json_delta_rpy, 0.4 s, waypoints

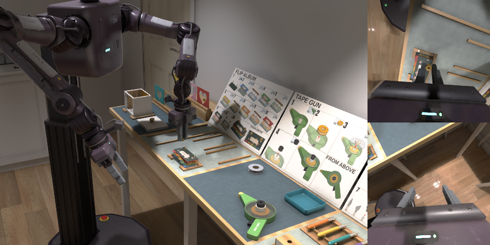R 372 -433 145, 47 17 -87, 35 -94 0, 71. L 422 19 84, 0 0 -100, 54 84 0, 15. Camera 899 -1435 771, -29 88 -38, 95 31 0

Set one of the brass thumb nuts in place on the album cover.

{"right": {"position": {"x": 0.1, "y": -0.1, "z": 0.1}}, "left": {"position": {"x": 17.0, "y": -5.4, "z": -11.9}, "rotation": {"roll": 0.3, "pitch": -0.3, "yaw": 21.8}, "grip": 0.11}}
